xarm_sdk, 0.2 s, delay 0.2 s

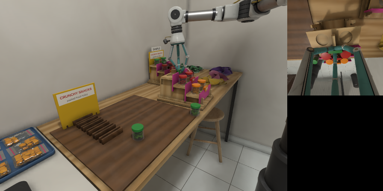R 521 -332 176, -12 1 -99, -54 -84 6, 6, tips 0 -7 197, 5 -1 196, -13 7 199. Base. Camera 103 471 370, 62 -70 -36, -76 -64 -6
arm.set_servo_cartesian([520.7, -332.2, 176.4, 176.8, 5.8, -32.7])
arm.set_gripper_position(27)
arm.move_thumb(0.0, -7.3, 196.8)
arm.move_index(5.0, -1.3, 196.0)
arm.move_middle(-13.0, 7.4, 199.4)
base.move(0.0, 0.0, 0.0)

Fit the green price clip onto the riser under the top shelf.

arm.set_servo_cartesian([520.5, -331.6, 172.9, 176.8, 5.8, -32.8])
arm.set_gripper_position(41)
arm.move_thumb(0.0, -9.5, 197.2)
arm.move_index(6.6, -0.2, 196.2)
arm.move_middle(-14.7, 8.0, 199.7)
base.move(-0.1, 0.0, 0.0)
